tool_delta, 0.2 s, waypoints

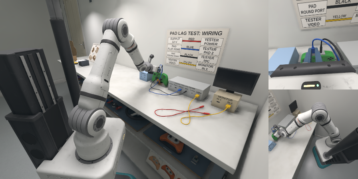R 204 303 1014, 70 34 63, 67 0 -75, 11. Base. Camera 434, -1 43 90, 100 2 0

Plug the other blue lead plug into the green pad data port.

R503500499500500500515 B500500500
